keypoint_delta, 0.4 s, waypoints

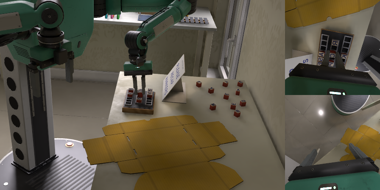R -223 480 946, 0 100 0, 59 0 81, 110. L 28 695 1350, 12 98 -16, -99 13 6, 19. Base. Camera 754, 3 47 88, 100 -6 0

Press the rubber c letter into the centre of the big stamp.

R500500500500500500500500500 L502503497510499509473505511 B500500500
